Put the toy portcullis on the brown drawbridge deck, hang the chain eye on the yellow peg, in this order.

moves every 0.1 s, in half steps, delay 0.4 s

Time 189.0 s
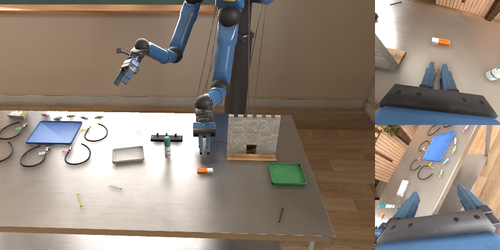C532 R418697663456557431444543571094e482701763 L520726556500554416400500500015e544713679

hold
L497502499500500500497
hold
hold
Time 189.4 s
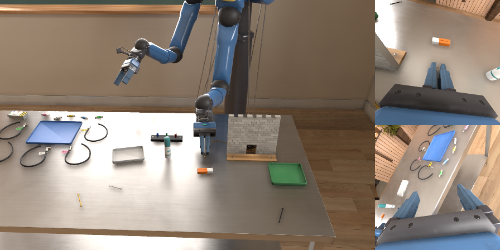C532 R418697663456557431444543571094e482701763 L520726556500554416400500500006e544713679

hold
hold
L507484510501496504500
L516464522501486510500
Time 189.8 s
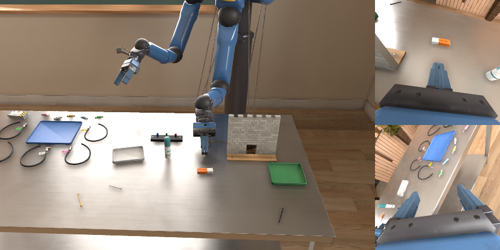C532 R418697663456557431444543571094e482701763 L520726556500554416400500500002e544713679

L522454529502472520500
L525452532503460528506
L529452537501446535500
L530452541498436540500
